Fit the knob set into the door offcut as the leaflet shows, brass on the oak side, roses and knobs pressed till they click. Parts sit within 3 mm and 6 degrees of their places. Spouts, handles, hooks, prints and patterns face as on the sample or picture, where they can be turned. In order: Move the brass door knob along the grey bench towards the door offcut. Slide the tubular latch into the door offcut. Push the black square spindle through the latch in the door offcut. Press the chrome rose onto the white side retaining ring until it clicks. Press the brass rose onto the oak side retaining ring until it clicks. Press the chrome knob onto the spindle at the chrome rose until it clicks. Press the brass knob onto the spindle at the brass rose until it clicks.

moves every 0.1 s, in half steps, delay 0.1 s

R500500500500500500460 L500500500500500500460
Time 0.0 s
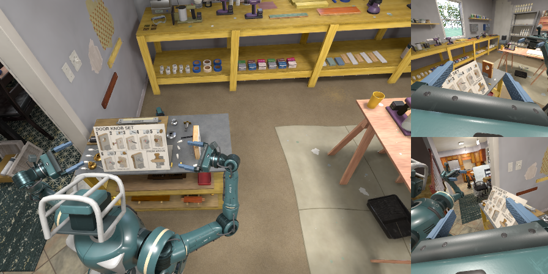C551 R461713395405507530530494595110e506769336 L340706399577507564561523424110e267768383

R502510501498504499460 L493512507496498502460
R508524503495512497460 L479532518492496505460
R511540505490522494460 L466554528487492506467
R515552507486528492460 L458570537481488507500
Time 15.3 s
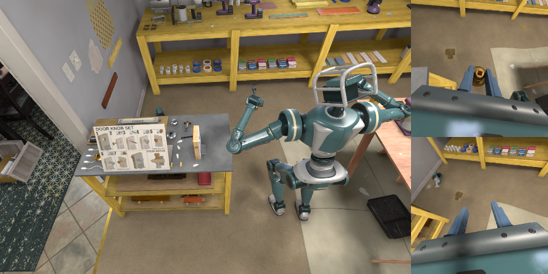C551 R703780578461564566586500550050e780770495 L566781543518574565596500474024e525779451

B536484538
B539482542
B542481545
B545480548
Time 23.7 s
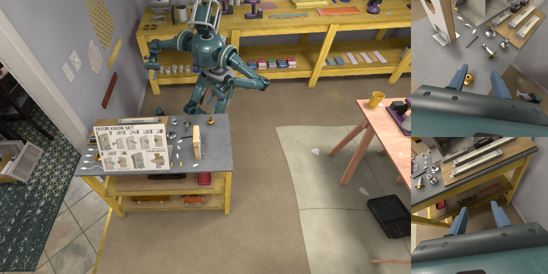C551 R372780620485564425402500520050e368770730 L490781540437564456443500582050e588777592

B509463574
B509463573
B509464571
B508466569
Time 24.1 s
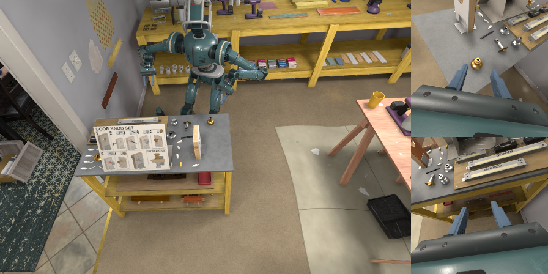C551 R373780599504564424400500495050e339770701 L508781551450564442424500565050e588777629

B507468565
B507470560
B506472555
B506475550
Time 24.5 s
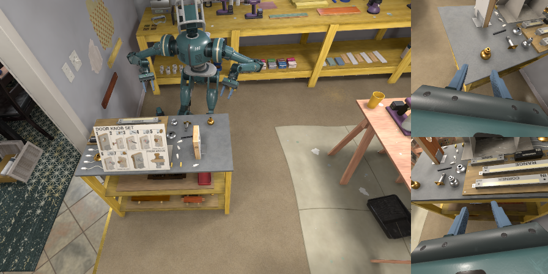C551 R377780583519564426403500476050e324770678 L519780562462564433413500549050e583777653

B505478544
B504482536
B503486529
B502489521
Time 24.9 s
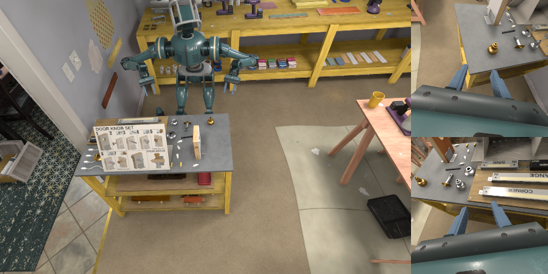C551 R382780573528564429407500464050e318770662 L524781570471564429407500538050e578777667

B501493514
hold
B500499502
B500499501
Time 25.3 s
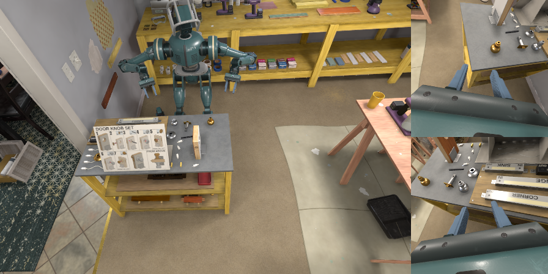C551 R383780570530564430408500461050e317770658 L526780572474564428406500534050e576777670

B500498503
B500497505
B501497507
B501496508
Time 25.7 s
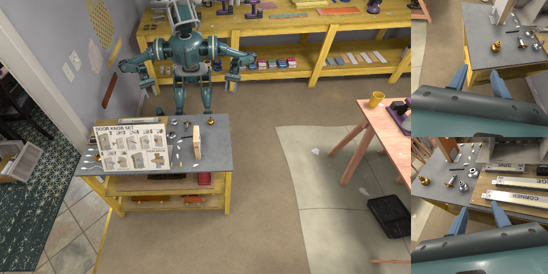C551 R384780569531564430409500460050e316770656 L526781573475564428406500533050e576777672

B501495509
B501494511
B501494512
B501494513
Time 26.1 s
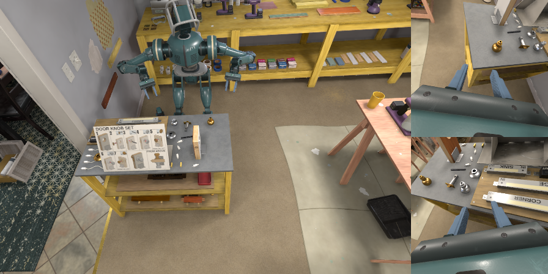C551 R385780568533564431410500457050e315770653 L527781575476564427405500531050e574777675

B501493514
B501492515
B502492515
B502492516
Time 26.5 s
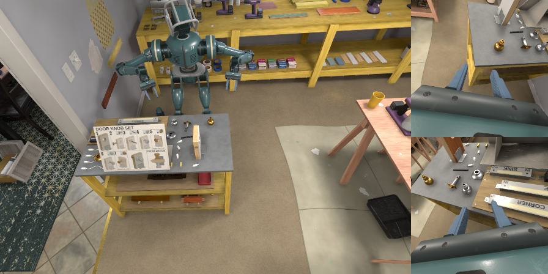C551 R387780564536564433412500453050e313770645 L529781579480564426403500526050e571777681

B502492517
B501491517
B501491517
B502491517
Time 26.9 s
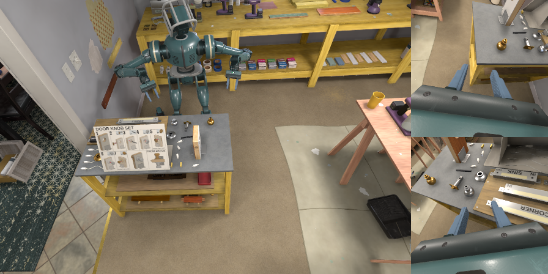C551 R390780561539564434414500449050e311770638 L531781582484564425402500521050e567777687

B502491518
B502491518
B502492517
B501492516
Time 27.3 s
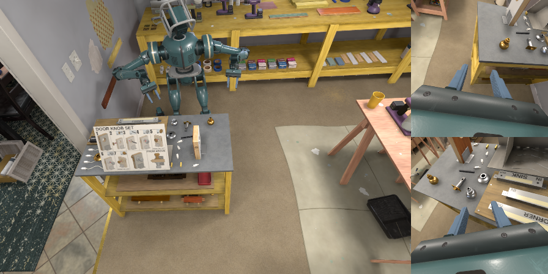C551 R393780557543564437417500444050e310770630 L532781586488564424401500516050e563777692

B501492516
B501492516
B502492515
B502493514
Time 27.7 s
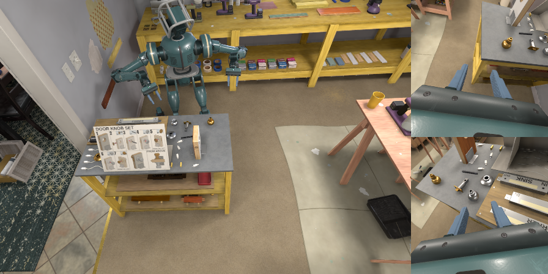C551 R395780554546564439420500440050e310770623 L534781590491564424401500511050e559777698

B501494513
B501494512
B501495510
B501495509
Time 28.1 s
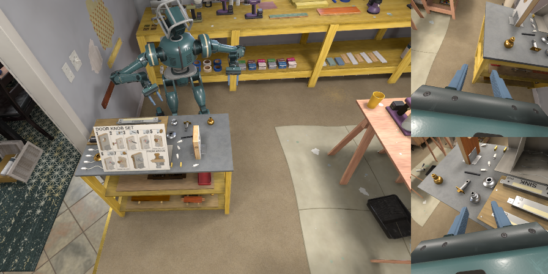C551 R398780552548564441422500437050e309770617 L534781593494564423400500507050e556777701

B501496508
B500497507
B500498505
B500498503
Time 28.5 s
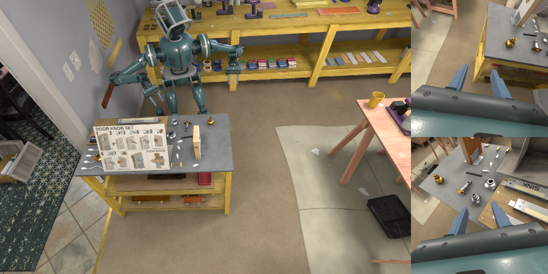C551 R399780550550564442424500435050e309770615 L535781595496564423400500505050e554777703

hold
hold
hold
hold
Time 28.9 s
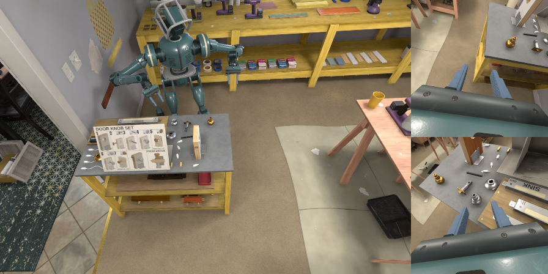C551 R399780550550564442424500435050e309770614 L535781595496564423400500505050e554777703

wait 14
L481504486
L464506471502502501500
L461506468
L465508473e517458466
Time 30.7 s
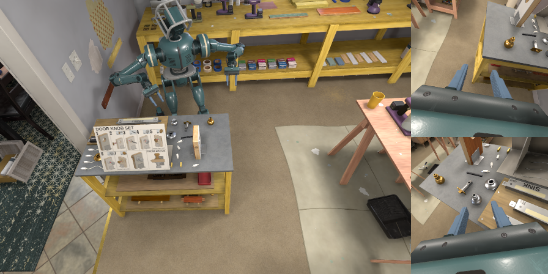C551 R399780550550564442424500435050e309770614 L530781591496565424400500505050e558766699

L467508474500500500500e505510454
L462508467e491562431
L446510454502502501500e479586405
L435512445
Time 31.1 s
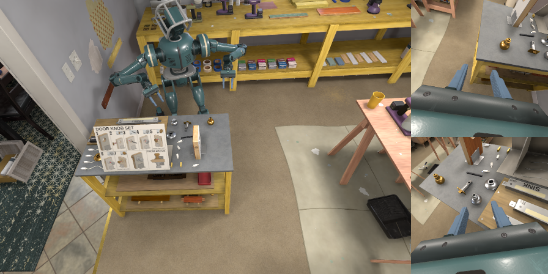C551 R399780550550564442424500435050e309770614 L522783584496565424400500505050e557776685

L433510444503502499500
L441510451
L452508463
L468506475500502500500
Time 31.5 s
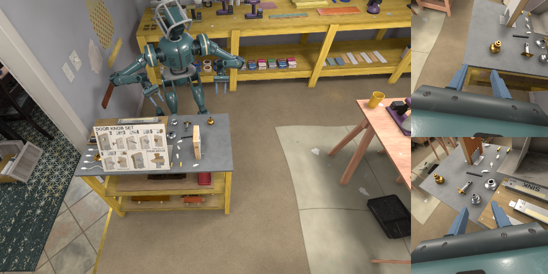C551 R399780550550564442424500435050e309770614 L509785573495566425400500507050e551785668

L486502489
L497500498
hold
hold
hold
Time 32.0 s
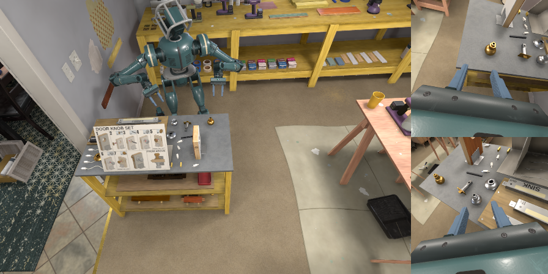C551 R399780550550564442424500435050e309770614 L505786570494566425400500508050e548787663

B498501500
B495501500
B493502500
L500500500 B492502500
B493502500
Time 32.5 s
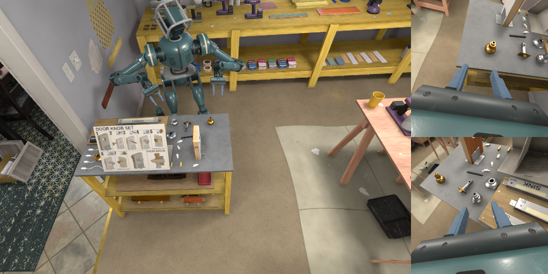C551 R399780552550564442424500435050e309770617 L505786573494566425400500508050e548787665

hold
hold
hold
hold
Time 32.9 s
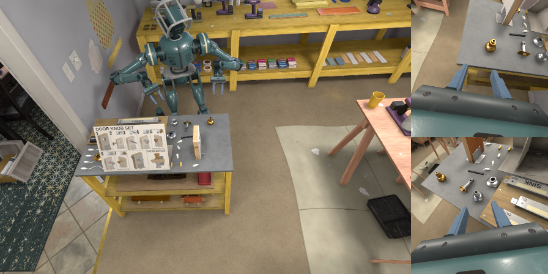C551 R399780554550564442424500435050e309770618 L505786574494566425400500508050e548787666

hold
hold
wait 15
Le510484504
Le520468506
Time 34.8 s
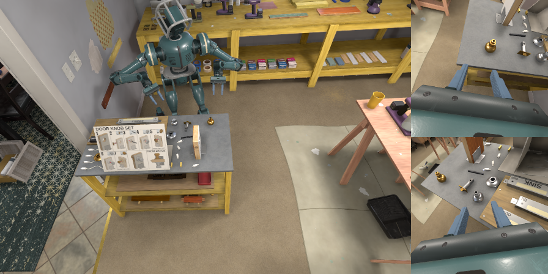C551 R399780554550564442424500435050e309770618 L505786574494566425400500508050e548787666

Le520468506
hold
hold
hold
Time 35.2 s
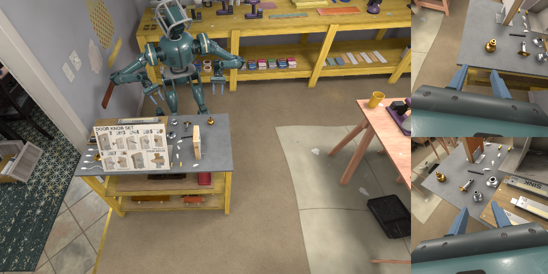C551 R399780554550564442424500435050e309770618 L505786574494566425400500508050e552782667

L482494484500498500500
L463484465502496501500
L445476449503496499500
L437474439503494499500
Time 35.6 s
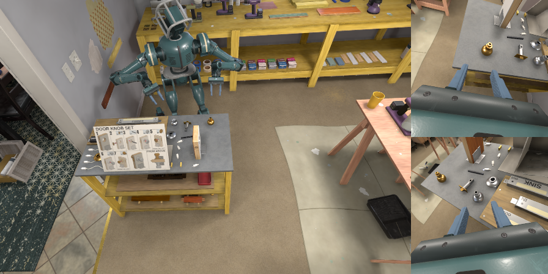C551 R399780554550564442424500435050e309770618 L500784569496567426400500506050e549783660

L431478433503492499500
L428488431502492501500
L426504430502494501500
L426520433503494499500
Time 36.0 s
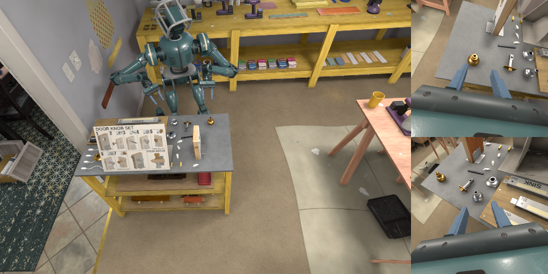C551 R399780554550564442424500435050e309770618 L482781552500569427400500500050e531782634

L430536435503492499500
L435548438502492501500
L439554443502494501500e450490466
L445552449502496501500e461476468
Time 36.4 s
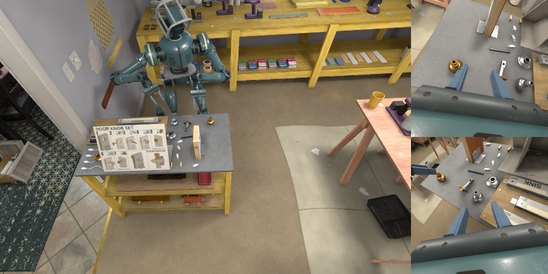C551 R399780554550564442424500435050e309770618 L469788540504570429400500495050e519783626

L457542459502496501500e469474474
L469532471e474486481
L485516483
L496506495499500502500
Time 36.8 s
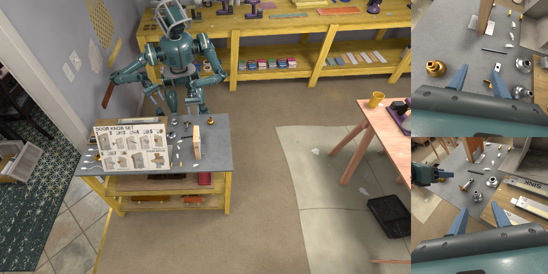C551 R399780554550564442424500435050e309770618 L460796532506571430400501493050e512778620

hold
hold
hold
B497504494
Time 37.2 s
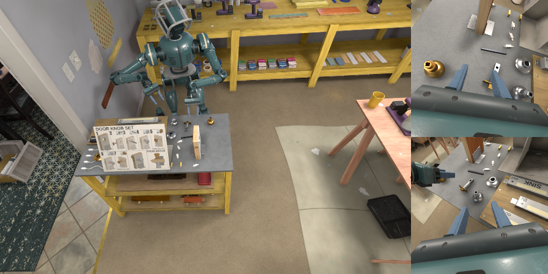C551 R399780554550564442424500435050e309770618 L460797531505571429400500493050e511778620

B491512483
B484521472
B480527464
B477530459
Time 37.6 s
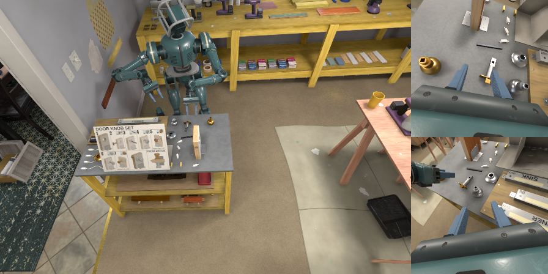C551 R396780562546564439420500440050e310770628 L456797536501571429400500499050e512778621

B477531458
B478530460
B482526466
B486519474
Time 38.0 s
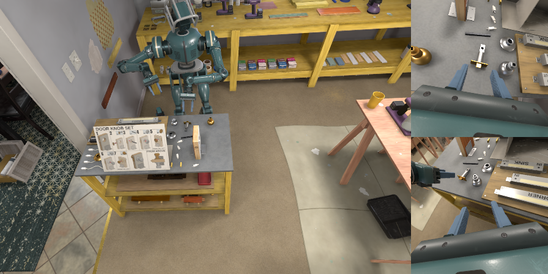C551 R392780579538564434413500450050e315770656 L448796546492571430401500511050e514778623

B492510485
hold
hold
hold
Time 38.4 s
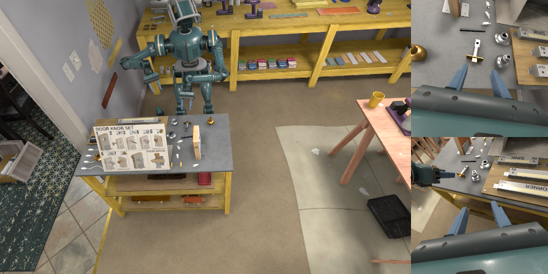C551 R391780584536564432412500453050e317770667 L446797549490571430401500515050e515778624

hold
hold
hold
L503514483500500500480e502492497
L507528467500498500500e500484493
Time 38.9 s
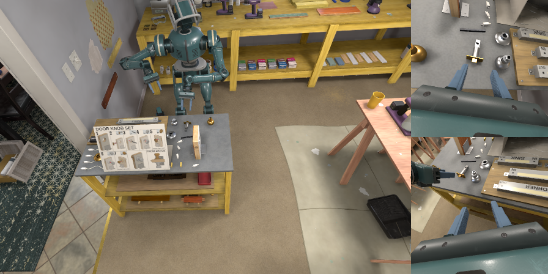C551 R391780584536564432412500453050e317770666 L446797549490571430401500515050e515778624

L508538458e493490496
L507540459500498500500
L504540467
L500536477
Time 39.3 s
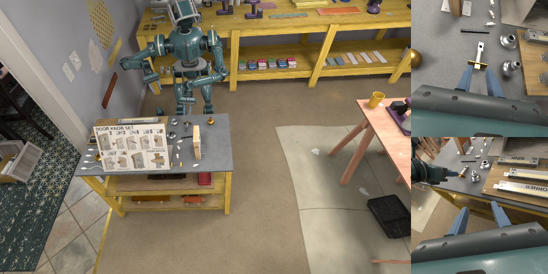C551 R391780584536564432412500453050e317770666 L447805540491571430401500513030e512777623

L499534483
L499532487
L499520494
hold
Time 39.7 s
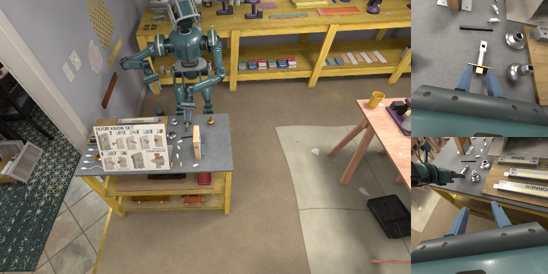C551 R391780584536564432412500453050e317770666 L447812536491571430401500513030e510779624

hold
hold
L501504498
L501510498
L500512500
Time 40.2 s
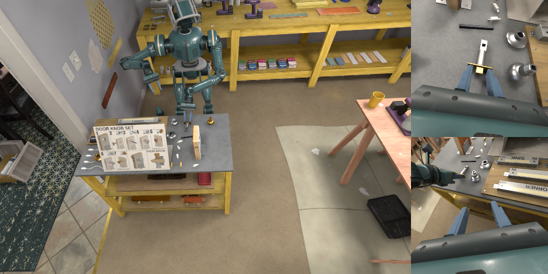C551 R391780584536564432412500453050e317770666 L447813536491571430401500513030e510779624

L498512499e501496498
L498512499e502490497
L500510500502498501500e502492497
L502510501e501498498
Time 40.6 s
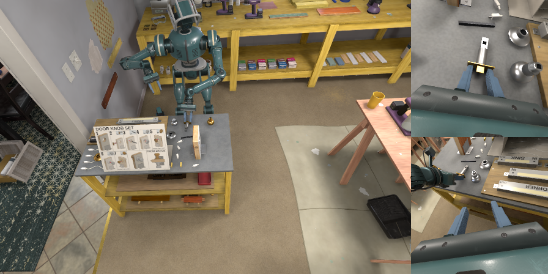C551 R391780584536564432412500453050e317770666 L447816536491571430401500513030e510778623

L500512500500500500500
L500500500
hold
hold
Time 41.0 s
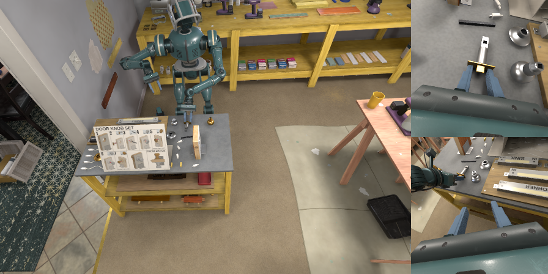C551 R391780584536564432412500453050e317770666 L447816536491571430401500513030e510778623

hold
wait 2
L500500500500500500470
hold
hold
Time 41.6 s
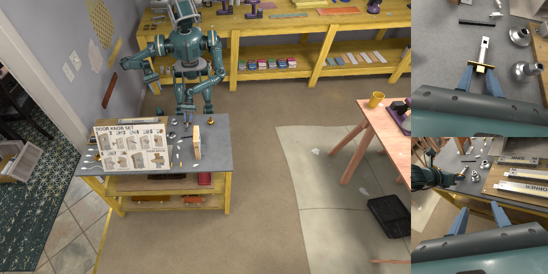C551 R391780584536564432412500453050e317770666 L447816536491571430401500513021e510778623

hold
hold
hold
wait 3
Le496516507
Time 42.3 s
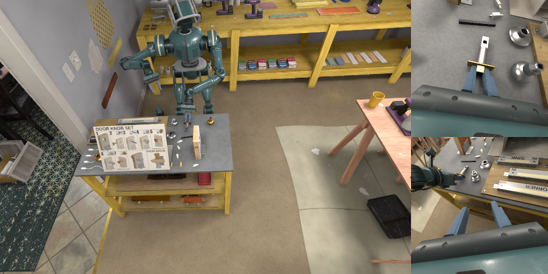C551 R391780584536564432412500453050e317770666 L447816536491571430401500513015e510778623

Le490530513
L500500500e486534515
Le488526511
hold
